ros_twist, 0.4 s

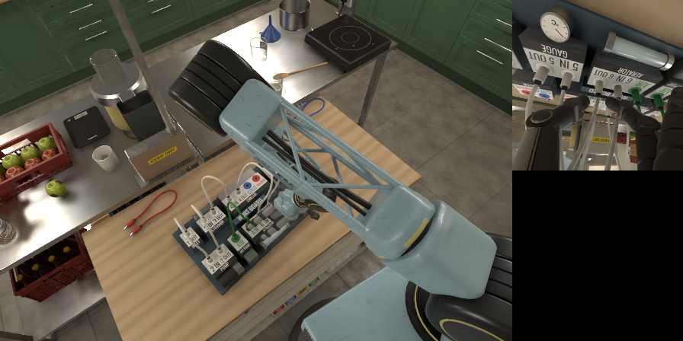R 566 68 116, 52 26 -81, -49 87 -3, 26, tips 0 -26 176, 30 120 161, 0 24 178, -30 123 158. Base. Camera 121 306 1087, 51 -22 -83, -48 -87 -7

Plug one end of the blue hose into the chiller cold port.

twist: {linear: {x: -0.146, y: -0.179, z: 0.066}, angular: {x: 0.18, y: 0.19, z: -0.44}}
gripper: {position: 0.027}
thumb: {thumb_x: 0.000, thumb_y: 0.000, thumb_z: 0.000}
index: {index_x: 0.000, index_y: 0.005, index_z: -0.004}
middle: {middle_x: 0.000, middle_y: 0.000, middle_z: 0.000}
ring: {ring_x: 0.000, ring_y: 0.000, ring_z: 0.000}
cmd_vel: {linear: {x: 0.000, y: 0.000}, angular: {z: 0.000}}
